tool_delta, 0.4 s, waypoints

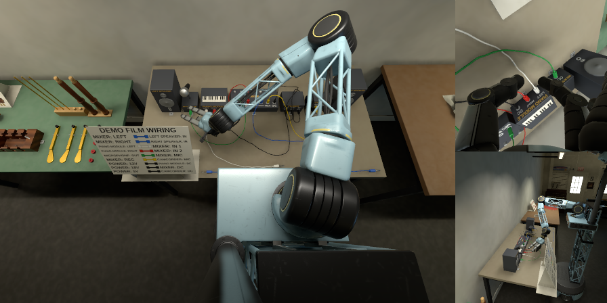R -123 984 524, -36 86 35, -75 -49 44, 24, tips 0 -25 176, 30 124 157, 0 23 178, -30 123 159. Base. Head 0 69. Camera 1107, 0 93 36, 100 0 0

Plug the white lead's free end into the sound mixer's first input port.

R512428435549514526501t500500500i500500500m500500501r500503497 E500499
